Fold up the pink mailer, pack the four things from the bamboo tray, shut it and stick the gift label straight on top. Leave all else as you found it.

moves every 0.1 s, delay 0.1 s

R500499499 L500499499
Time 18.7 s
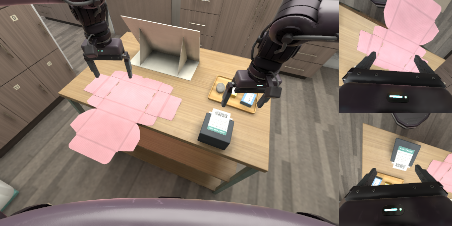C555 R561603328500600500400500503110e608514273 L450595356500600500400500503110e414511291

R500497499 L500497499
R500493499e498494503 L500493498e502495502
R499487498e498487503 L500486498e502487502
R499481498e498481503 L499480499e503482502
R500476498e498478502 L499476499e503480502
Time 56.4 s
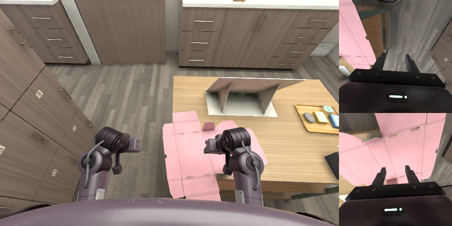C555 R548661310493598519400493503054e550622211 L460662313509597524400509503055e455622212

B500503496
B500505490
B501511483
B501517476
B501522469
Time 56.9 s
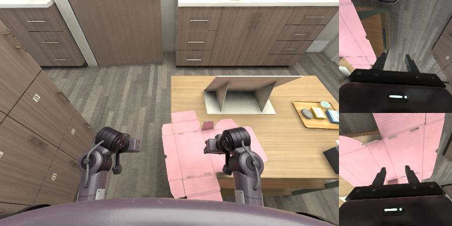C555 R547662310492598519400492503054e546622211 L458661313508597524400508503055e451622212

B502526462
B503529455
B503533449
B503537443
B504541438
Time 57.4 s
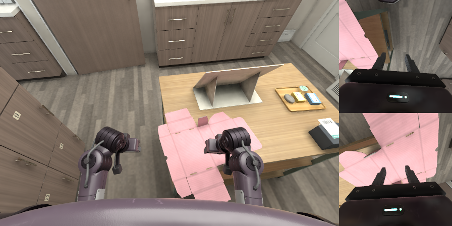C555 R547662310493598519400492503054e548622212 L459662313508597524400508503055e453622211

B505544434
B505546430
B505548426
B506550423
B506552421
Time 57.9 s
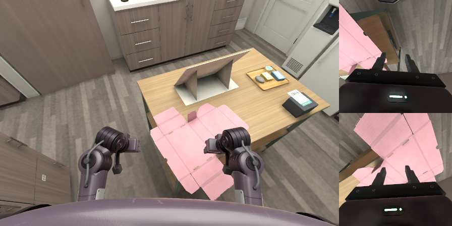C555 R547662310493598519400492503054e550622213 L459662313508597524400508503055e454622211

B506553419
B506553418
B507554418
B507554418
B506553419
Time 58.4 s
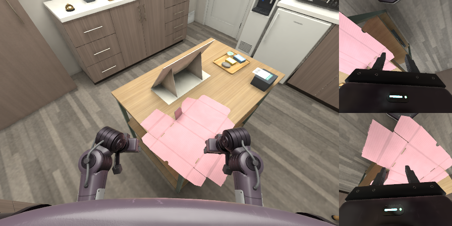C555 R547662310493598519400492503054e550622213 L459662313508597524400508503055e455622211

B506551421
B506550424
B505548426
B505546430
B504543434
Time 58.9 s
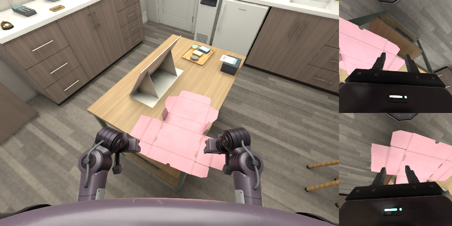C555 R548662310493598519400492503054e550622212 L459662313509597524400508503055e455622211

B504540439
B503536445
B503533450
B502529456
B502525462
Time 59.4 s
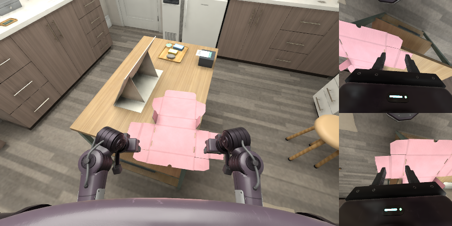C555 R548662310493598519400492503054e549622212 L459662313509597524400508503055e454622211

B502520470
B501515477
B500510484
B500505491
hold
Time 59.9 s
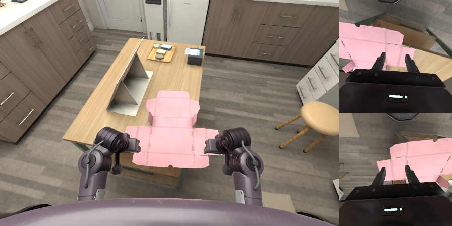C555 R548662310493598519400492503054e548622211 L460662313509597524400508503055e452622212

hold
hold
hold
hold
R497516499501500500500 L498516500
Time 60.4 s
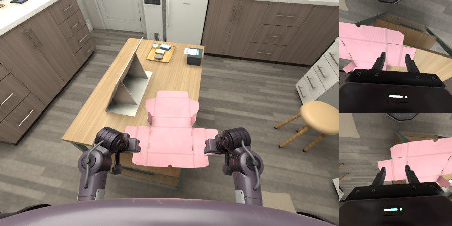C555 R547662310493598519400492503054e547622211 L459662313509597524400508503055e451622212

R496533499502501500500 L497533500499501500500
R496539499502501500500 L496539500
R496538499502501500500 L497538501
R496537499502501500500 L498537501
R496534499 L499533500500500500500
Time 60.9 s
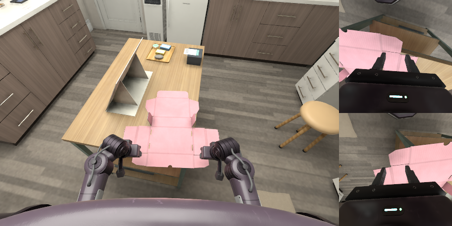C555 R545680310493597522400492504054e557622208 L458680313509597522400508504055e443622213

R498527499 L500526499
R498519499 L501519499
R495510499 L505510499
R492503499 L509503498
R490499500 L510500498
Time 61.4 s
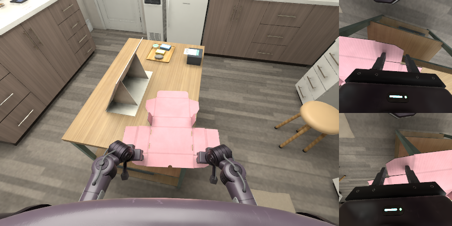C555 R543691310493597523400492504054e563622210 L459691314509597522400508504054e436623215

R490499500 L510500498
R491497499 L508497499
R491494499 L508494499
R491489500 L509490499
R490485500 L510486499500501498500
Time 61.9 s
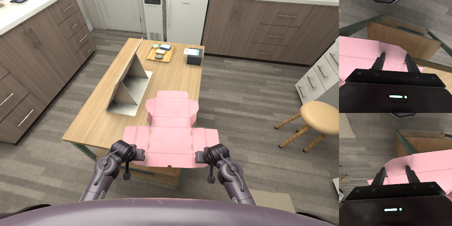C555 R542690310495597522400494505056e565622211 L460689313507597522400506503057e433623215

R489484499 L512484499
R488485499 L513485499
R489491499 L511491499
hold
hold
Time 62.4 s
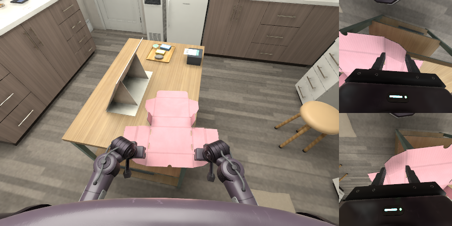C555 R540683310496597523400495505056e565622211 L462683314506597522400506503056e435623216

L507501499
R495501499501500503500 L506501499501501497500
R504502499505500502500 L495502499505501497500
R513504498509500502500 L485504500509500497500
R514511498507500502500 L485511499
R507518498 L493518498
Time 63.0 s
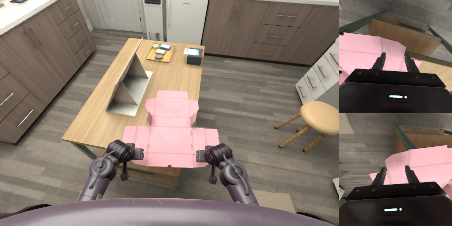C555 R543684310495596529400493504054e567621206 L459684313508595529400507504055e433621211

R500515499 L501515499501500500500
R495508500 L505507501
R491502500 L509501500
R489498499 L511498498
R492491499 L509491498500500499500
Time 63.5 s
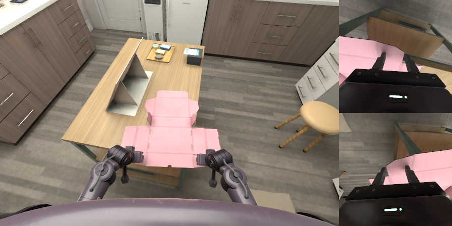C555 R542690310494595531400492504054e568621206 L459690314509595531400508504055e430621212

R491484499500500501500 L509485498
R488480499500500502500 L512481498500501497500
R485479500501499503500 L515479498500501496500
R481481500501499505500 L519481498500501496500
R478484500500499506500 L522484498500501495500
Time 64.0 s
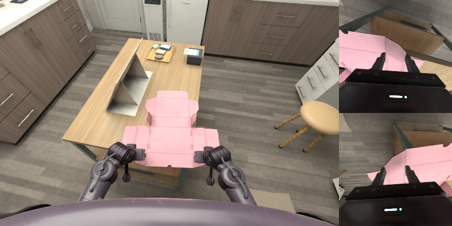C555 R539681310494595531400492505055e568621207 L463681314510595531401509504056e433621211

R476488500500500508500 L524488498499500492500
R475491501501500509500 L525492498499500490500
R472497500501500510500 L528497498500500490500
R470502500500500511500 L530502498500500489500
R473507500500500511500 L528507498500500489500e526498501
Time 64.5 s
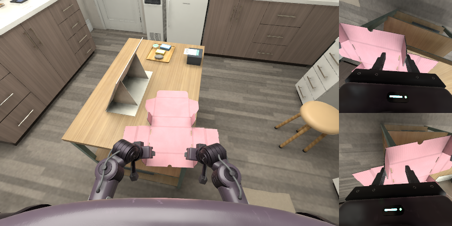C555 R525676311479592532403477504054e555621205 L476676313523593530403523504055e447621209

R477511500501500510500e478498502 L523511498500500490500e514499503
R482514499501500508500e492500504 L517514499500500492500e505501505
R488515499500500507500e497502505 L512515499500500493500e500502506
R493512500 L507512498e497502504
R497507500 L503507498e496501502
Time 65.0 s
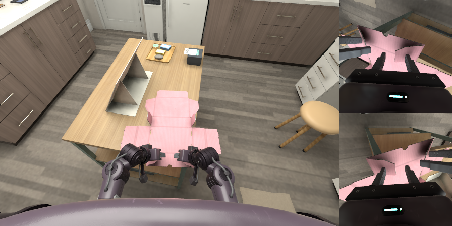C555 R514682311464587533408461504054e545620206 L488682313539587530408540504054e454621210

R499496499500500497500 L501496499500500503500
R500485499500500494500 L500485499500500506500
R503475499500500491500 L497475499500500510500
R507468499500500488500 L494469500500500512500
R511468499500500487500 L489468500501500513500
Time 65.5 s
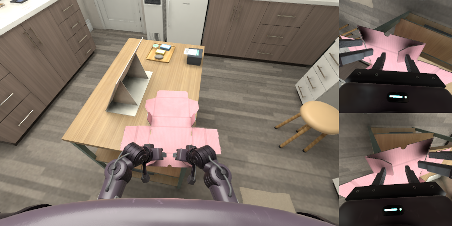C555 R514678311471590532405468504054e552621207 L488678312532590530405532504055e447622210

R513472501499500487512 L486470501502500513540
R507483513499500490500 L484477504509499509540
R499495527498500494526 L485483507518499504540e423483521
R495501530498499496500 L488489507521499501540e421473533
R495503526499499496500 L490494506521499501540e436471544
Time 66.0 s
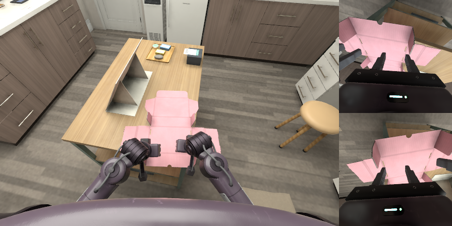C555 R517667317490595531401487505055e567625222 L480664314514589543401513505060e415619220

R497505524499500496500 L490498505520498502536e463479538
R498506527499500497514 L491498505522498503500e489493517
R497507534499500496500 L491497507528497503500
R496509539499500495514 L490495508533496504500
R494509541498500494500 L488494508535496504500
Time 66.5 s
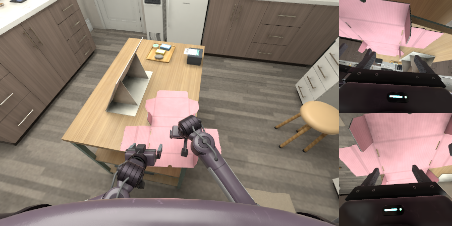C555 R516670334497596528400496504094e563626240 L475662318510563577400507507110e399611234

R495507535498500495500 L491494505530497503500
R498503518 L496497501516499502500
R500500503
hold
hold
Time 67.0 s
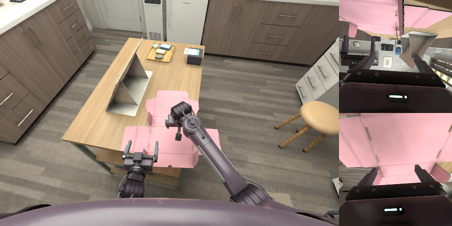C555 R514673348504597525400503504108e558623255 L472660321504528596400500505110e404614230

R501500499
hold
R501500500 L501500501
R501500500 L502500500
R501500499
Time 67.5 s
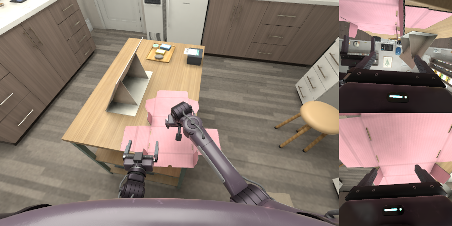C555 R514673348503597526400502504108e557623255 L472660321504528596400500504110e404615231

hold
hold
R500515500 L500519499
R500530500 L499538500
R499530500 L499544501e518510504
